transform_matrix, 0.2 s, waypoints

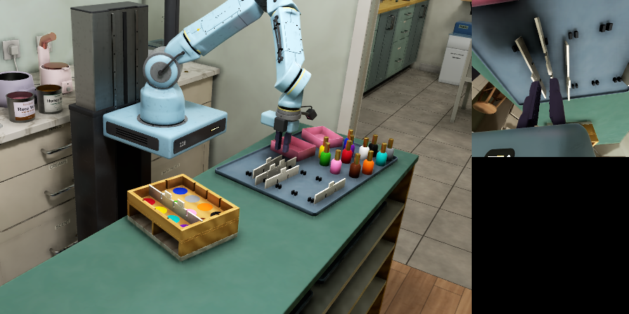R 533 -38 966, 0 -1 -100, 99 -11 0, 15. Base. Camera 1105 -1252 1524, -47 78 -41, 84 54 7
matrix: 0.112 0.994 -0.001 0.533 0.994 -0.112 -0.008 -0.038 -0.009 0.000 -1.000 0.966; gripper: 0.015
base: 0.000 0.000 0.000

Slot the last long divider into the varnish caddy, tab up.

matrix: 0.112 0.994 -0.001 0.535 0.994 -0.112 -0.004 -0.037 -0.004 -0.001 -1.000 0.955
